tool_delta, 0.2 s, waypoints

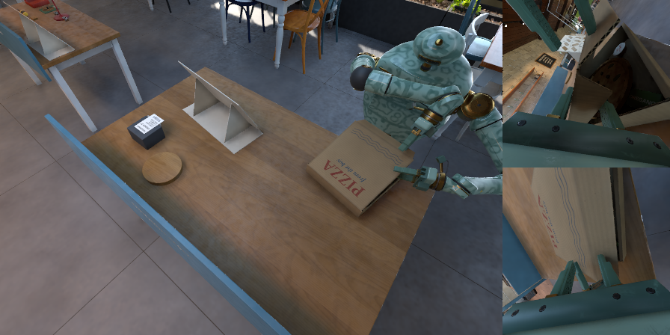R 590 747 653, -43 84 -32, 65 54 54, 42. L 568 816 586, -89 18 42, 29 93 22, 46. Base. Camera 924, 0 80 60, 100 0 0

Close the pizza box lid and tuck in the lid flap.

R501501525500500500501 L502498499498499497492 B500500500
